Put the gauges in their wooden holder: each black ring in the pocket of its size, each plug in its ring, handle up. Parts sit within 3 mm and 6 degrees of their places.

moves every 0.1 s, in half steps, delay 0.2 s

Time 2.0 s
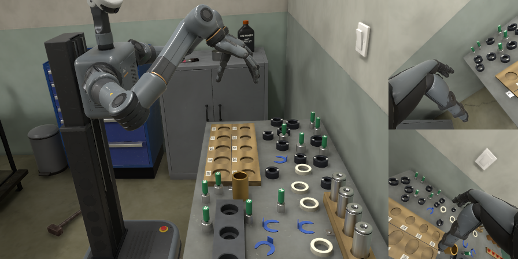C525 R528586538500600500600500491096t517487622i529606624m506607625r482607621e447590491 L539606656501600500400501509096t517513622i529394623m506393625r482393621e465606718

hold
L500502500
L498512500500500502500
L496528503503502504500e495520497
L495548505503504506500e489538493
L491568507503504508500e481548495
L485584510503504510500e475560491
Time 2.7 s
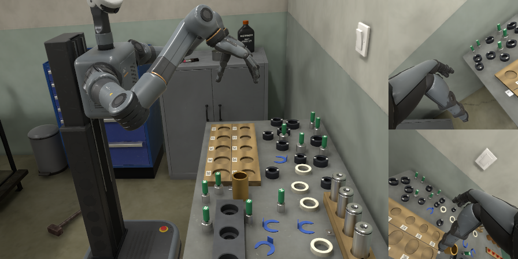C525 R528586538500600500600500491096t517487622i529606624m506607625r482607621e447590491 L539609656499600501400499509096t517513622i529394623m506393625r482393621e464608718

L478598513504506514500e466572487
L468612517506506515500e453578484
L456620520506504515500e439580482
L445626524504504518500e424584478
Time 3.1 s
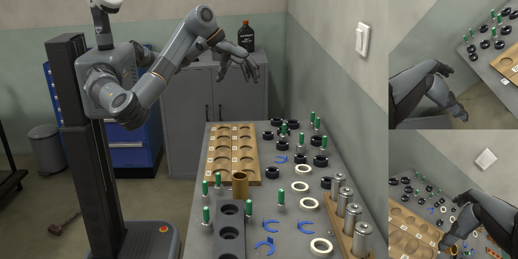C525 R528586538500600500600500491096t517487622i529606624m506607625r482607621e447590491 L535627659491600503401491513096t517513622i529394623m506393625r482393621e459621716

L433626527505502520500e414580474
L420628531505502522500e403574469
L410620535505500522500e394566466
L400614536507498521500e388554461
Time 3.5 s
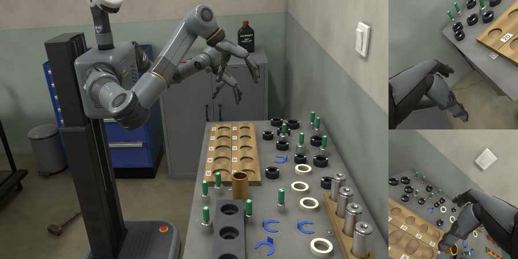C525 R528586538500600500600500491096t517487622i529606624m506607625r482607621e447590491 L524654664479597507404478515096t517513622i529394623m506393625r482393621e443639712

L394604537507496523500e385542457
L390592538507494523500e387528457
L388580536507494521500e393518456
L392566533507494521500e401508455
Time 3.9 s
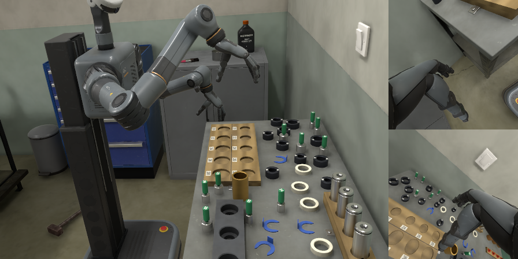C525 R528586538500600500600500491096t517487622i529606624m506607625r482607621e447590491 L502679672463592510408462513096t517513622i529394623m506393625r482393621e418651703

L397554530507494521500e413500456
L409542527507496519500e426494462
L420534523506496517500e439492466
L438522517506496513500e454490474
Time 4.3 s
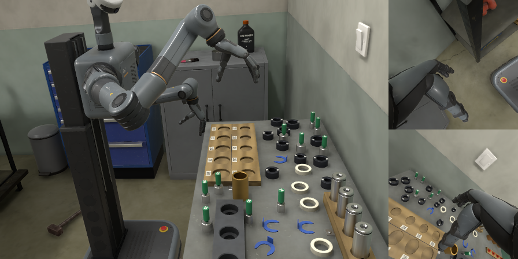C525 R528586538500600500600500491096t517487622i529606624m506607625r482607621e447590491 L477694680448585512415447506096t517513622i529394623m506393625r482393621e396653693

L453514513503498510500e467492480
L475508508503500506500e482496488
L490502503e494500497
hold
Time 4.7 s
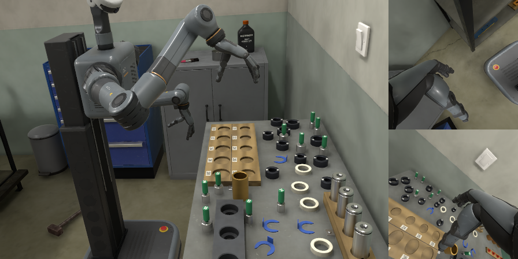C525 R528586538500600500600500491096t517487622i529606624m506607625r482607621e447590491 L463699684440579514421439502096t517513622i529394623m506393625r482393621e385651687

hold
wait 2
Rr501492501
Rr503463497
Rr505438472
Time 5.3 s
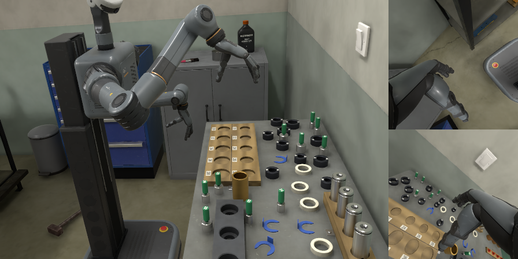C525 R528586538500600500600500491096t517487622i529606624m506607625r482607621e447590491 L461699684439578514421438502096t517513622i529394623m506393625r482393621e384651687

Rr504446451
Rr502472455
hold
Rr500498492
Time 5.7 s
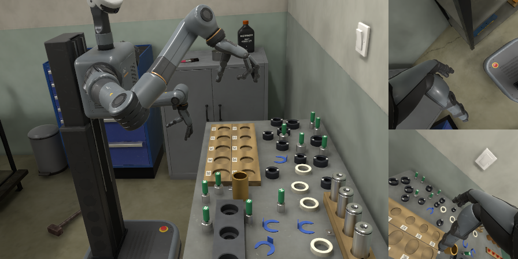C525 R528586538500600500600500491096t517487622i529606624m506607625r487545595e447590491 L461699684439578514421438502096t517513622i529394623m506393625r482393621e384651687

Rr500500495
R502508500t500505502i499495501m500495500r500501496
R504522499t500511502i499489501m500489500
R508548497t500511502i499489501m500488500
